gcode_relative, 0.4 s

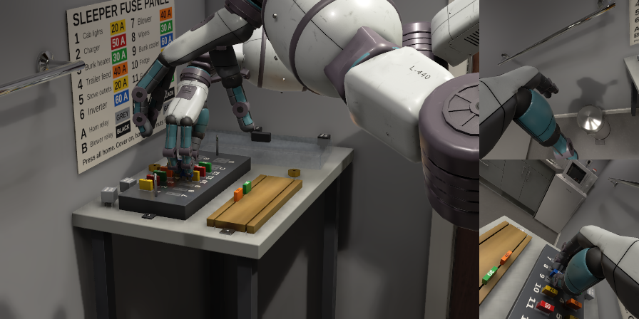R 725 -410 894, 4 10 -99, 40 91 11, 3, tips 22 49 151, 33 73 153, 8 72 153. L 681 5 1100, 0 0 -100, -100 0 0, 119, tips 21 13 152, 30 -130 154, 6 -130 154. Base. Camera 625 1117 1408, 0 -95 -31, -100 1 -1

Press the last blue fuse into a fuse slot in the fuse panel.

T1 G91 G1 X0.0 Y-0.5 Z-7.1 A0.5 B-1.6 C1.7 S0.0
T1 M100 (thumb) -1.0 -0.3 0.3
